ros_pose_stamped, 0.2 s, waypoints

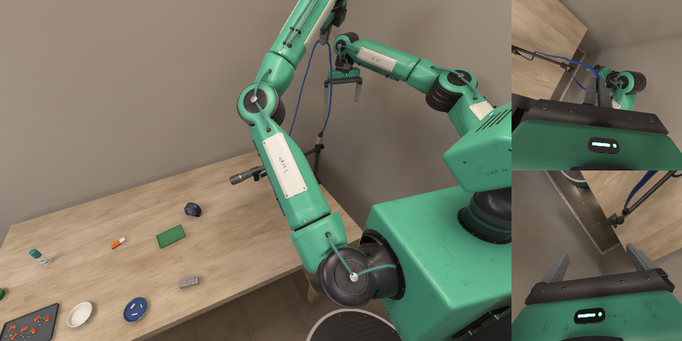R 732 -78 1269, -14 0 -99, 23 97 -3, 110. L 675 50 1526, 51 -17 -84, 47 -77 44, 5. Camera -118 424 1738, 74 -10 -66, -21 -98 -8
right_pose: {position: {x: 0.7323, y: -0.0783, z: 1.2695}, orientation: {x: -0.116, y: -0.991, z: 0.009, w: 0.070}}
right_gripper: {position: 0.1100}
left_pose: {position: {x: 0.6750, y: 0.0502, z: 1.5256}, orientation: {x: 0.912, y: 0.299, z: 0.225, w: 0.167}}
left_gripper: {position: 0.0051}

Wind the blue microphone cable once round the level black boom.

right_pose: {position: {x: 0.7323, y: -0.0783, z: 1.2695}, orientation: {x: -0.116, y: -0.991, z: 0.009, w: 0.069}}
left_pose: {position: {x: 0.6243, y: 0.0255, z: 1.5303}, orientation: {x: 0.925, y: 0.238, z: 0.233, w: 0.180}}
left_gripper: {position: 0.0000}
